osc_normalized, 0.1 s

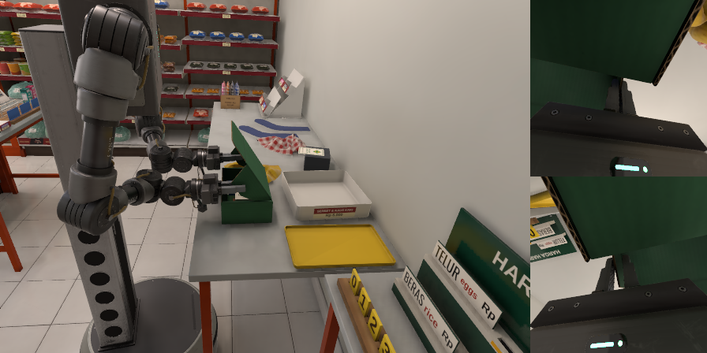R 354 -147 138, 99 -15 7, 15 99 0, 15. L 389 74 139, 99 -13 7, 13 99 -1, 2. Base. Camera 181 -997 635, 25 85 -47, 97 -25 5

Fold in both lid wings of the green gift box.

[-0.002, -0.001, -0.004, 0.000, -0.013, 0.000, 0.72, -0.003, 0.001, -0.003, 0.004, -0.007, -0.001, 1.00, 0.000, 0.000, 0.000]
